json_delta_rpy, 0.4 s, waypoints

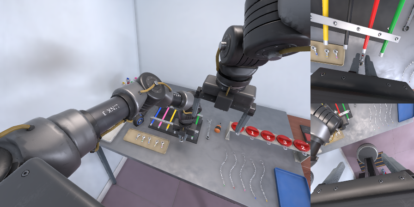R 456 28 470, 0 0 -100, 0 -100 0, 110. L 628 146 84, 4 0 -100, 10 -99 0, 16. Camera 124 40 795, 64 35 -68, 48 -88 0

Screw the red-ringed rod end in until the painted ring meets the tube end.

{"right": {"position": {"x": -0.5, "y": 0.1, "z": 0.2}}, "left": {"position": {"x": -1.7, "y": -0.8, "z": 0.1}, "rotation": {"roll": -0.3, "pitch": -0.6, "yaw": 0.0}, "grip": 0.25}}
